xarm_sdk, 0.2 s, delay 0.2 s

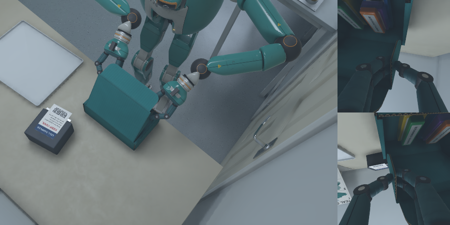R 576 -15 999, 86 6 -50, 2 99 14, 0, tips 0 -8 144, 12 6 147, -12 7 146. L 609 203 1002, 81 -31 -50, 28 95 -14, 0, tips 0 7 144, 12 -7 146, -12 -7 146. Base. Camera 1045 324 1963, -44 -7 -89, -47 87 17
right.set_servo_cartesian([575.7, -15.4, 999.3, 164.3, 58.5, 165.4])
right.set_gripper_position(0)
right.move_thumb(0.0, -7.5, 143.6)
right.move_index(11.5, 6.1, 146.5)
right.move_middle(-11.5, 6.6, 145.6)
left.set_servo_cartesian([609.3, 203.2, 1002.4, -163.9, 58.7, 177.6])
left.set_gripper_position(0)
left.move_thumb(0.0, 7.1, 144.2)
left.move_index(11.5, -7.0, 146.3)
left.move_middle(-11.5, -6.7, 146.0)
base.move(0.0, 0.0, 0.0)

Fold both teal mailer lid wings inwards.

right.set_servo_cartesian([572.0, -14.9, 990.3, 164.7, 63.0, 166.1])
right.move_thumb(0.0, 10.5, 133.6)
right.move_index(11.5, -12.6, 135.7)
right.move_middle(-11.5, -8.5, 137.6)
left.set_servo_cartesian([606.2, 205.3, 993.3, -164.3, 62.8, 176.7])
left.move_thumb(0.0, -11.1, 135.0)
left.move_index(11.5, 11.8, 136.3)
left.move_middle(-11.5, 10.1, 137.3)
base.move(-0.4, -0.3, 0.0)
